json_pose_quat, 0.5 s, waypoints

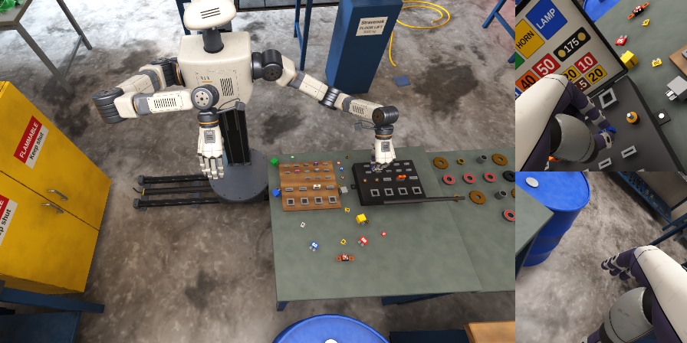R 521 19 1220, 0 0 -100, 100 0 0, 96, tips 15 -12 123, 21 106 124, 4 106 125, -13 107 122, -28 104 102. L 454 624 998, 5 -1 -100, -100 -2 -5, 0, tips 15 -39 124, 16 -54 125, 7 -45 63, -10 -42 56, -22 -42 51. Base. Camera 1036 154 2019, -50 -1 -86, 5 100 -4
{"right": {"position": [0.521, 0.019, 1.220], "rotation": [0.000, -0.707, -0.707, 0.000], "gripper": 0.096, "thumb": [0.015, -0.012, 0.123], "index": [0.021, 0.106, 0.124], "middle": [0.004, 0.106, 0.125], "ring": [-0.013, 0.107, 0.122], "little": [-0.028, 0.104, 0.102]}, "left": {"position": [0.454, 0.624, 0.998], "rotation": [0.015, -0.715, 0.699, -0.021], "gripper": 0.000, "thumb": [0.015, -0.039, 0.124], "index": [0.016, -0.054, 0.125], "middle": [0.007, -0.045, 0.063], "ring": [-0.010, -0.042, 0.056], "little": [-0.022, -0.042, 0.051]}, "base": [0.000, 0.000, 0.000]}

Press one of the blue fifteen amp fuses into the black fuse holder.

{"right": {"position": [0.520, 0.020, 1.219], "rotation": [0.000, -0.708, -0.707, 0.000]}, "left": {"position": [0.440, 0.744, 0.988], "rotation": [0.019, -0.724, 0.690, -0.019], "thumb": [0.016, -0.051, 0.120], "index": [0.018, -0.042, 0.120], "middle": [0.007, -0.045, 0.062], "ring": [-0.011, -0.042, 0.056], "little": [-0.021, -0.041, 0.051]}, "base": [0.000, 0.001, 0.000]}
